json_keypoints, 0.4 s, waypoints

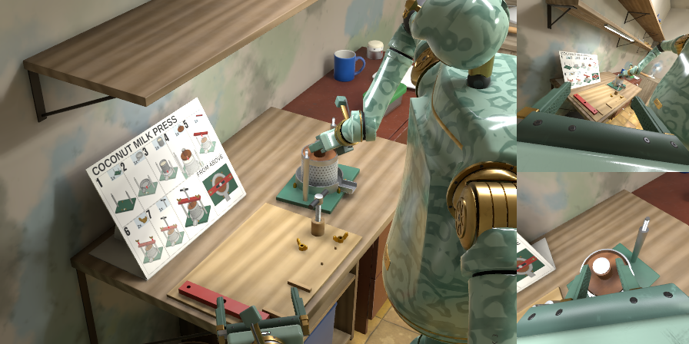R 253 -614 139, 46 -62 -64, -80 -60 0, 46. L 380 224 343, 16 -98 -7, -99 -16 5, 110. Base. Camera 322 1128 1175, 5 -84 -54, -100 -5 -2
{"right": {"points": [197.8, -539.9, 215.7, 279.3, -594.7, 139.4, 226.4, -633.9, 139.5]}, "left": {"points": [361.1, 342.2, 351.0, 316.1, 213.5, 345.8, 444.2, 234.6, 339.3]}, "base": [0.0, 0.0, 0.000]}

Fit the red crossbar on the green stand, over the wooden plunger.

{"right": {"points": [178.6, -477.6, 240.6, 256.1, -521.0, 153.1, 204.5, -564.1, 154.7]}, "left": {"points": [360.4, 342.8, 351.0, 315.4, 214.0, 345.8, 443.6, 235.1, 339.4]}, "base": [0.1, 0.1, 0.000]}
